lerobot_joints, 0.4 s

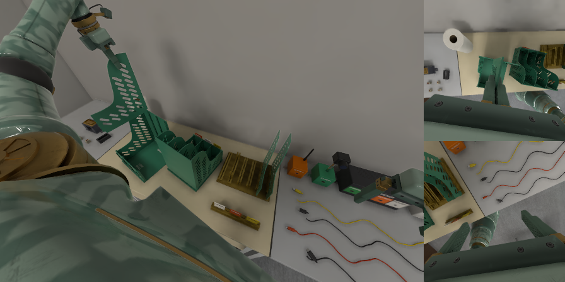R joints 92 53 -89 114 -125 111 -155, 407 -234 386, 0 0 -100, 0 -100 0, 110. L joints 91 84 -56 60 130 -135 22, 350 696 527, 24 -1 -97, -3 -100 0, 2. Torso joints 504. Base. Head 36 48. Camera 87 47 740, 54 39 -74, 59 -81 0
{"right_j1.pos": 92.3, "right_j2.pos": 52.7, "right_j3.pos": -89.2, "right_j4.pos": 113.9, "right_j5.pos": -125.1, "right_j6.pos": 111.1, "right_j7.pos": -154.9, "right_grip.pos": 100, "left_j1.pos": 90.6, "left_j2.pos": 84.1, "left_j3.pos": -55.8, "left_j4.pos": 59.9, "left_j5.pos": 129.5, "left_j6.pos": -134.7, "left_j7.pos": 22.3, "left_grip.pos": 2, "t1.pos": 504.4, "forward.pos": 0.0, "left.pos": 0.0, "turn_left.pos": 0.0, "pan.pos": 36.0, "tilt.pos": 48.0}

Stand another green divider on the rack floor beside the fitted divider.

{"right_j1.pos": 92.3, "right_j2.pos": 52.7, "right_j3.pos": -89.2, "right_j4.pos": 113.8, "right_j5.pos": -125.1, "right_j6.pos": 111.1, "right_j7.pos": -155.0, "right_grip.pos": 100, "left_j1.pos": 87.8, "left_j2.pos": 86.7, "left_j3.pos": -56.8, "left_j4.pos": 62.9, "left_j5.pos": 128.7, "left_j6.pos": -129.7, "left_j7.pos": 19.8, "left_grip.pos": 0, "t1.pos": 504.4, "forward.pos": 0.0, "left.pos": 0.0, "turn_left.pos": 0.0, "pan.pos": 36.0, "tilt.pos": 48.0}
